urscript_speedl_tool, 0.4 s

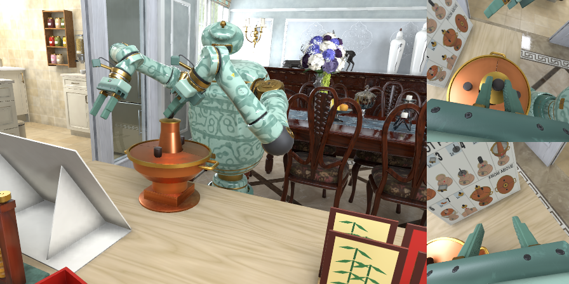R -355 191 926, -37 82 -44, -76 0 65, 55. L -121 167 879, -60 75 26, 39 -1 92, 22. Base. Camera 1234, 1 28 96, 100 -5 0

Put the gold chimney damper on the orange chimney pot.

speedl(in_tool([0.000, 0.000, 0.000, 0.00, 0.00, 0.00]), a=5) # right
rq_move(127) # right
speedl(in_tool([-0.001, 0.000, 0.000, -0.01, 0.01, 0.00]), a=5) # left
rq_move(163) # left
set_base([0.000, 0.000, 0.000])
